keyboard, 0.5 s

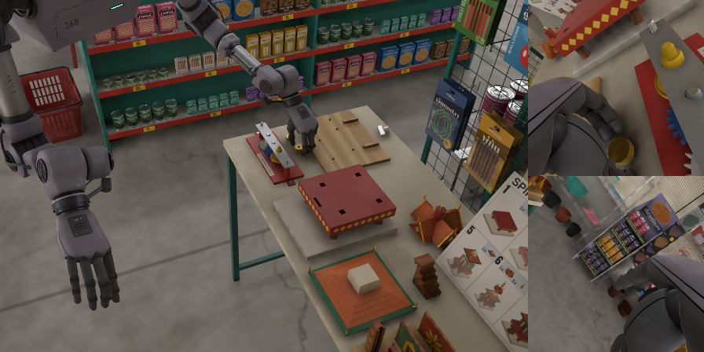R -300 797 583, -5 94 -33, 61 -23 -76, 96, tips 15 -12 123, 26 105 124, 5 106 125, -16 106 122, -40 102 103. L 124 1048 1300, 0 100 0, -61 -1 80, 41, tips 15 -19 125, 23 -75 125, 5 -75 125, -11 -40 66, -27 -38 59. Base. Camera 1065, 1 67 74, 100 -1 0

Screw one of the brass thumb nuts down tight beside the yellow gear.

L> x13 thumb 0 -8 0 index -1 7 0 middle 0 8 1
